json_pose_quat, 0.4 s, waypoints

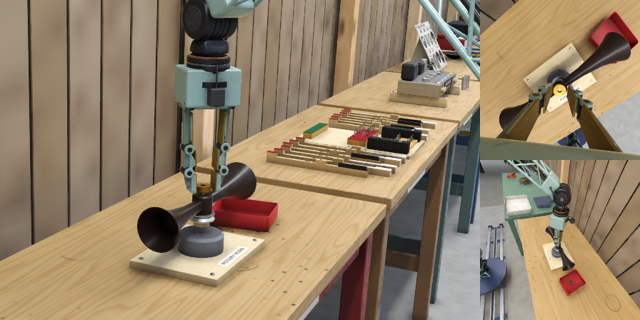R 825 -392 1036, 0 0 -100, -70 -72 0, 41. Camera 145 1085 1514, 36 -90 -26, -92 -39 5
{"arm": {"position": [0.825, -0.392, 1.036], "rotation": [0.000, 0.926, -0.377, -0.001], "gripper": 0.041}}

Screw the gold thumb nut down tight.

{"arm": {"position": [0.825, -0.392, 1.035], "rotation": [0.000, 0.925, -0.379, -0.001], "gripper": 0.020}}
